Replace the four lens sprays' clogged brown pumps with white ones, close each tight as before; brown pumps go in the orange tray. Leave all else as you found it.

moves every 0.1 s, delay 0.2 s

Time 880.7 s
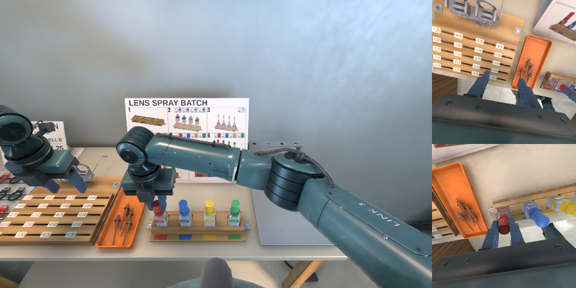C540 R463618320500600500600500502022e536566301 L409604324500600510600500502060e375567253 E500540

R500501500500500500512
R500500500
hold
hold
R500498500
R500492500e501494502
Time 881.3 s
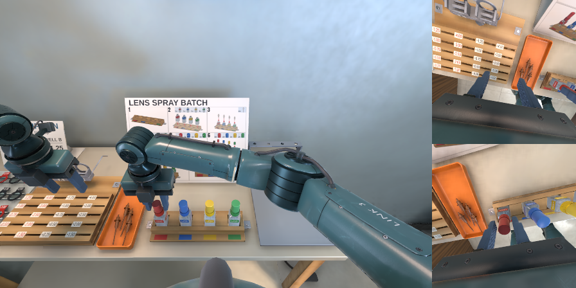C540 R463617320500600500600500502034e537566301 L409604324500600510600500502060e376566253 E500540

R500484500e500488504
R500469500
R500457500500500499540
R500457495500500499540e499473506
R500465490500500500540e504470507
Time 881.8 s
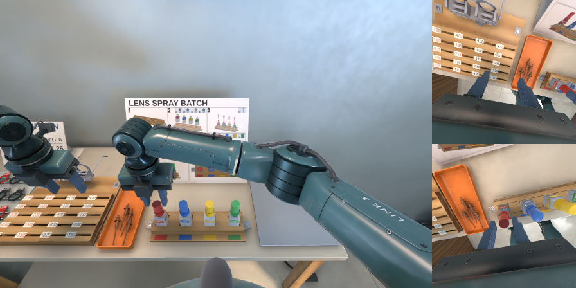C540 R463607320500600500600500501034e536560303 L409604324500600510600500502060e376567253 E500540

R501479487499500500536e504477505
R500493486e503490502
R500499490e502497501
R500500497500500500500
hold
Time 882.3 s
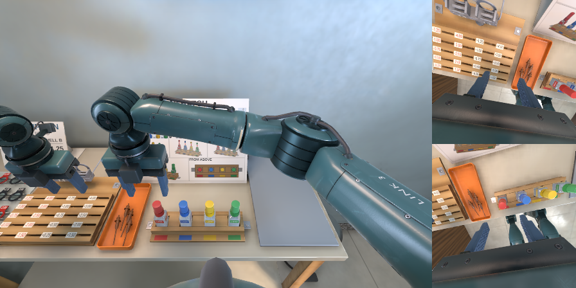C540 R463595314500600500600500502076e538550305 L409605324500600510600500502060e376567253 E500540

hold
hold
hold
hold
hold
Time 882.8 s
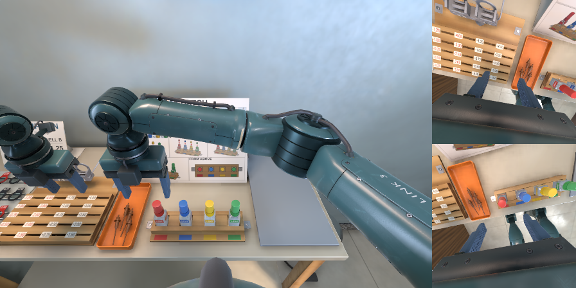C540 R463595313500600500600500502080e538550305 L409604324500600510600500502060e376567253 E500540

hold
hold
hold
hold
hold
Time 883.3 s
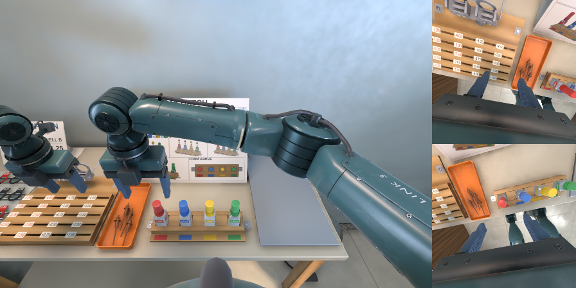C540 R463595313500600500600500502080e538550305 L409604324500600510600500502060e376567253 E500540

done
